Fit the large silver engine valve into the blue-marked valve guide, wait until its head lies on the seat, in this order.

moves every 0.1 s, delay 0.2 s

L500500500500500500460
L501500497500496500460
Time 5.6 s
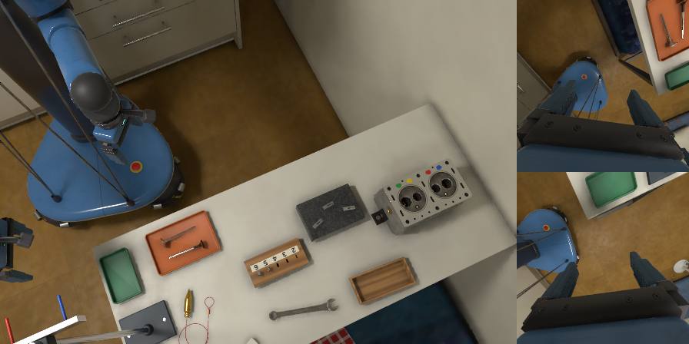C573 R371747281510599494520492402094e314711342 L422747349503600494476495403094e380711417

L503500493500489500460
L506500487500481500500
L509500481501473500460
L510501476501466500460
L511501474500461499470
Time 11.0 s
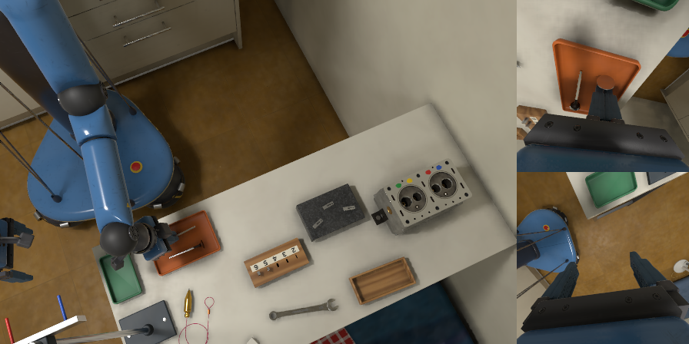C573 R371747281510599494520492402094e314711342 L444781297528595516452500588004e405713363

L505452502490489509500
L508451502486484512500
L513456503484482513500
L518462504482482512500
L524468506482481511500
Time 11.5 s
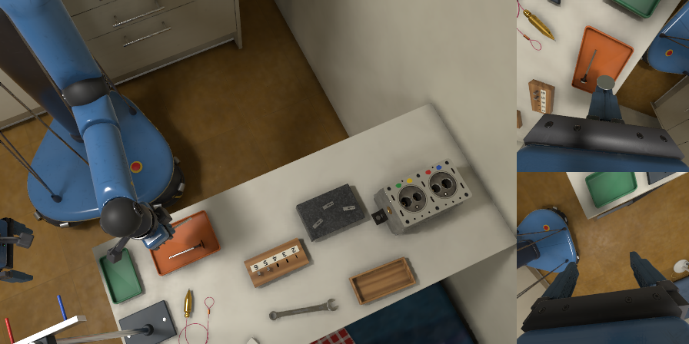C573 R371747281510599494520492402094e314711342 L446758297515599504438506578004e406714367

L528473508482481510500
L533478509481482509500
L537482511481481508500
L541486512481481507500
L545489513480481506500
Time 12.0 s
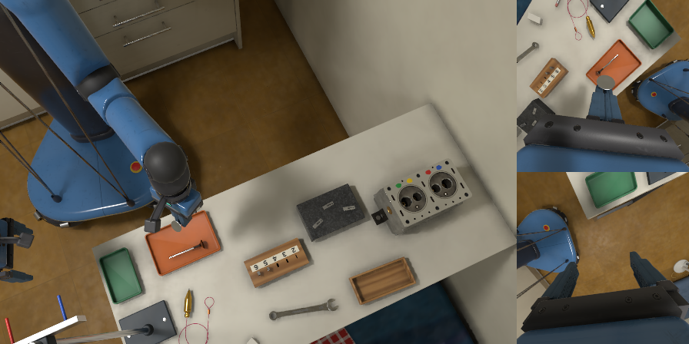C573 R371747281510599494520492402094e314711342 L460741301498596471413513548004e412714373

L548492514480481505500
L550494515480481504500
L551496515480481503500
L551498515480481503500
L551500514480481502500
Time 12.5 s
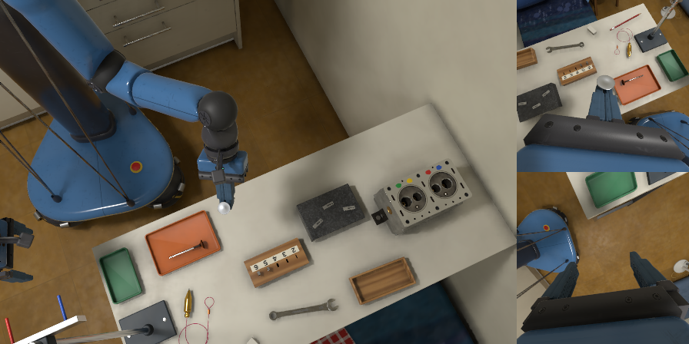C573 R371747281510599494520492402094e314711342 L486735308504578438401512509004e416715380

L548501513480481501500
L541502510482483501500
L532502507485486500500
L523503504491491500500
L515503502496495500500
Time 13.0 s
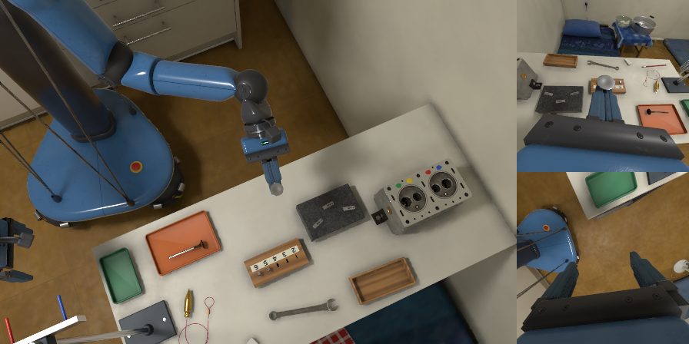C573 R371747281510599494520492402094e314711342 L512735315526551418404503471004e420714384

L508501500
hold
hold
L499500500
hold
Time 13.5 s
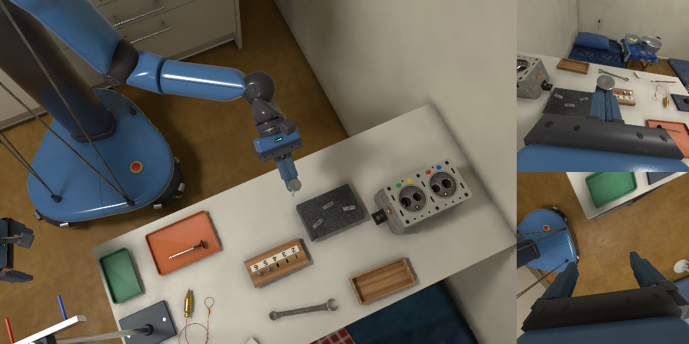C573 R371747281510599494520492402094e314711342 L520736317534544417407500462004e422713384

B500504500
B500510500
B500517500
B500524501
B500531501
B500536500
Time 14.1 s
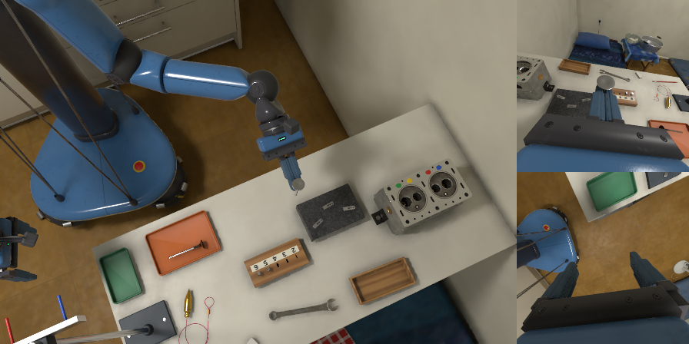C573 R374747282510599494520492402094e318711343 L523736317534544417407501462004e426713385

B500541500
B500545501
B500548501
B500551501
B500553501
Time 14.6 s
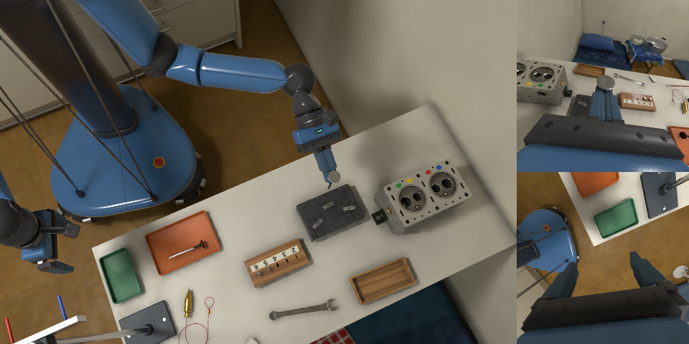C573 R395747286510599494520492402094e338711347 L544736322534544417408500462004e446713389

B500553501
B500553501
B500552501
B500549500
B500546500
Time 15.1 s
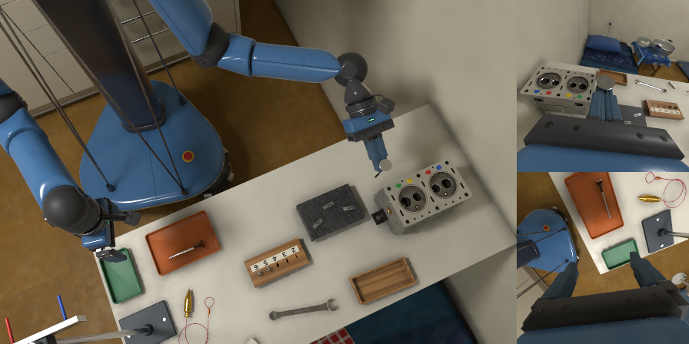C573 R424747292510599494521492402094e367711353 L573737329535544417408500462004e474713395

B500542501
B500537501
B500532500
B500526500
B500519501
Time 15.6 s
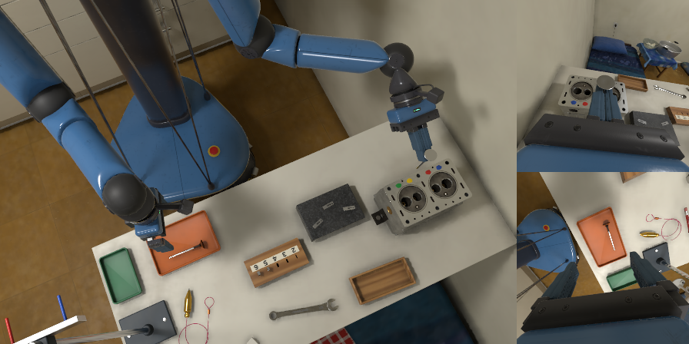C573 R449747298510599494521492403094e391711358 L597737335535544417408500461004e498713401

B500512500
hold
hold
hold
hold
